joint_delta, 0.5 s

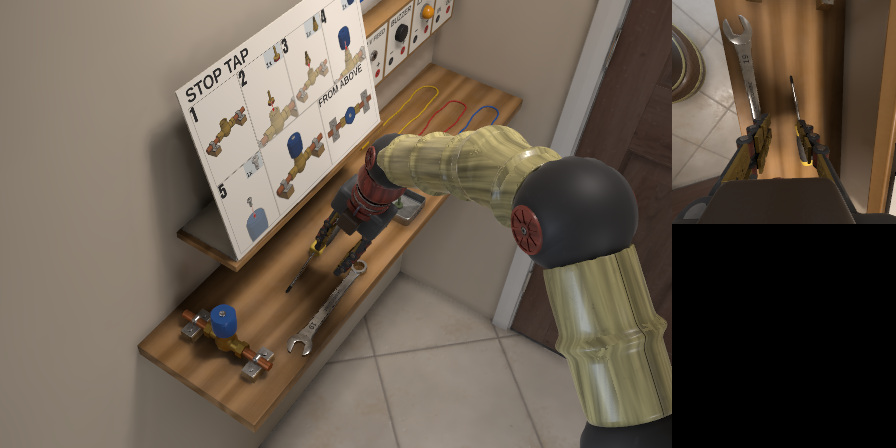R joints 46 0 42 87 21 37 -137, 489 -392 73, 33 -4 -94, 91 -25 33, 42. Torso joints 122. Camera 206 371 1040, 23 -63 -74, -93 -37 3

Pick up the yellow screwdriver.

R540593489390534527356500
